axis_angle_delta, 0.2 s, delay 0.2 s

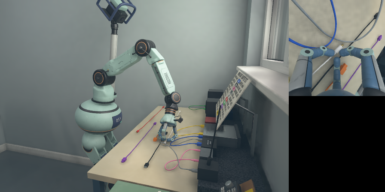R 463 -223 15, -5 -57 -82, -90 -33 29, 15, tips 0 -15 132, 14 8 133, -14 8 133. Base. Camera 692 -1206 487, -32 92 -21, 95 32 -3

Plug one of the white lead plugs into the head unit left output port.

position: 0.0 -0.2 -1.0; rotation: -0.20 -0.81 0.54 0.2; gripper: 0.5; thumb: 0.0 0.5 0.0; index: -0.4 -0.2 0.0; middle: 0.4 -0.3 0.0
base: 0.0 0.0 0.0
